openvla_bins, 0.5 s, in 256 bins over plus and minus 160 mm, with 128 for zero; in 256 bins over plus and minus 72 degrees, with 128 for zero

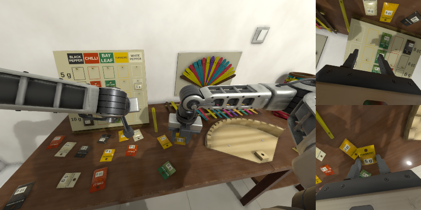R 93 143 439, -2 79 62, 99 10 -10, 45. L -133 15 442, -14 10 99, -98 11 -15, 58. Base. Camera 420, 0 -85 -53

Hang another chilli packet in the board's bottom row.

52 60 142 170 117 125 96 95 211 85 97 128 120 134 128 128 128
